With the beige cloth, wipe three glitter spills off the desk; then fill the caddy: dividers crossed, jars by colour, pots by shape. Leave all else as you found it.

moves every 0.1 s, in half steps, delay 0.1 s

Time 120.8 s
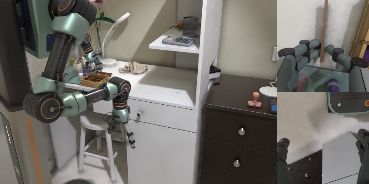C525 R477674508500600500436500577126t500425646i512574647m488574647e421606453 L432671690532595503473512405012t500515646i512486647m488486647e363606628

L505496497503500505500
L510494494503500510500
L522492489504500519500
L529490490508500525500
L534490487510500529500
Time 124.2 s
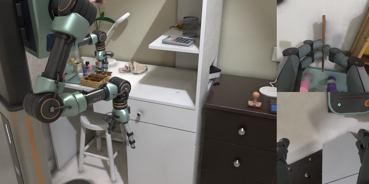C525 R477675508500600500436500577126t500425646i512574647m488574647e421606453 L441666687503599511469512406000t500508644i512493646m488494646e383609624

L498474485498524501500
L498476480498532501500
L497478479498538501500
L497480479497540502500
L496480477497540502500
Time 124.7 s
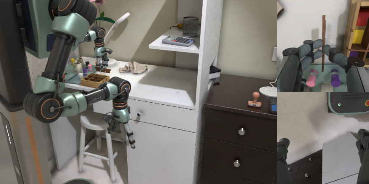C525 R477675508500600500436500577126t500425646i512574647m488574647e421606453 L440660683505599509445510417000t500508644i512493646m488494646e380610623

L496480477497538499500
L495482475497538499500
L495484475498540501500
L496486474500540500500
L496488474499538498500
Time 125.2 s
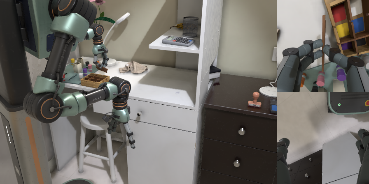C525 R477675508500600500436500577126t500425646i512574647m488574647e421606453 L440656677507600505418508444000t500508644i512493646m488494646e377611622

L495492473497540499500
L494492474498540501500
L495494473500540500500
L493496472500540500500
L494496474499540498500
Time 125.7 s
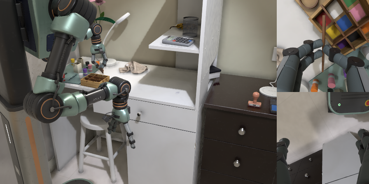C525 R477675508500600500436500577126t500425646i512574647m488574647e421606453 L439654671508600501404508472000t500508644i512493646m488494646e374612619

L494498474499540498500
L494498474501538497500
L495500473501538497500
L494500471500540500500
L494502471500540500500
